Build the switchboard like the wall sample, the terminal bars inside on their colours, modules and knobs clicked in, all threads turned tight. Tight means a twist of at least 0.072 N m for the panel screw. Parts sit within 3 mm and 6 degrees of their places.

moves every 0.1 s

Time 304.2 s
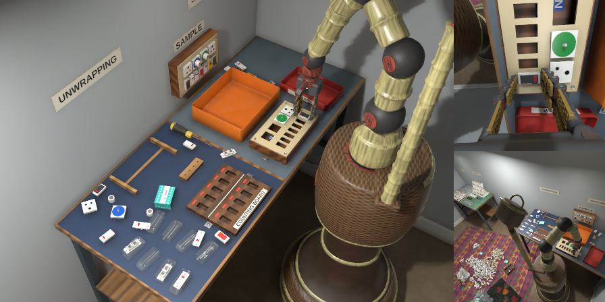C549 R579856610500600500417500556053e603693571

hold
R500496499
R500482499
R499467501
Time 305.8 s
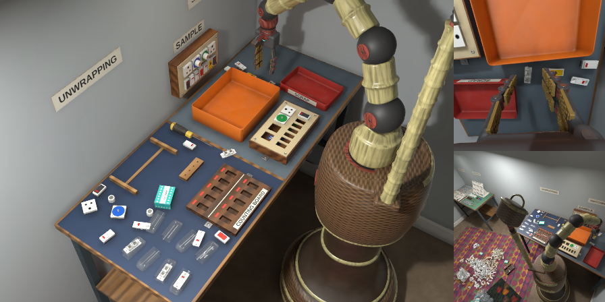C549 R539842667501600499421501561056e585707596

R465510550
R470521543
R481531527501501501500
R492533511
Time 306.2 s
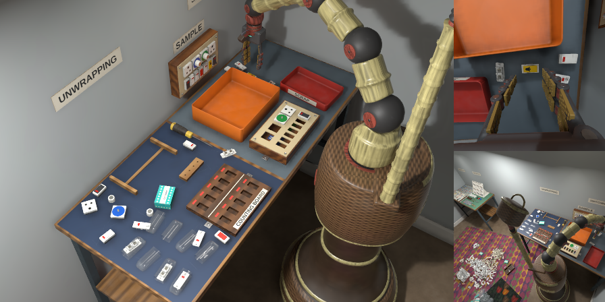C549 R528852683501600498422502562056e577723608

R500522500
hold
R501497498502500500500
hold
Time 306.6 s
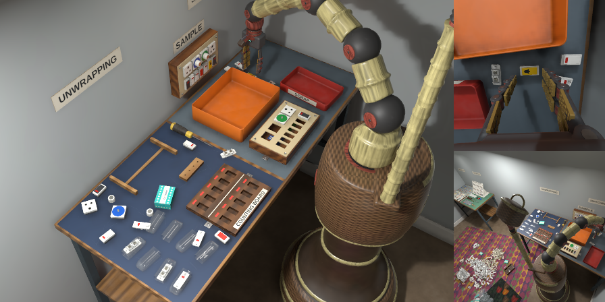C549 R528855682500600500422500563056e576726609

hold
hold
R500508499
R500517498
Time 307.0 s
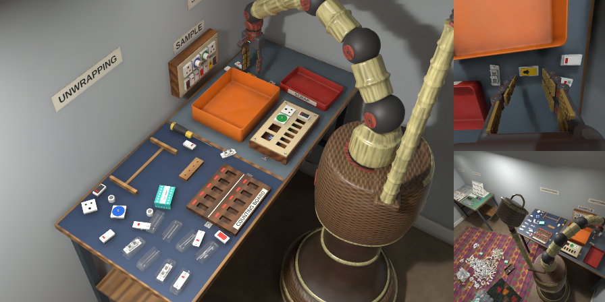C549 R528858682500600500422500563056e575727610

R500522498
R500517499
R501509499
hold
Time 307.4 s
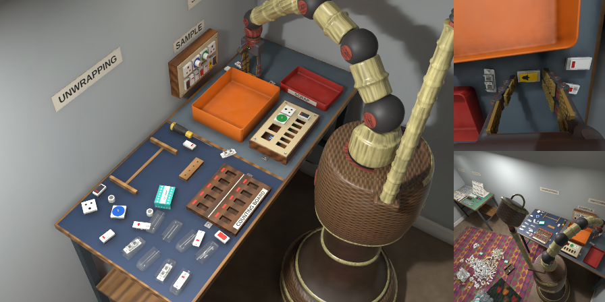C549 R528864682501600500422501563056e574732611

hold
hold
hold
R500498499
hold
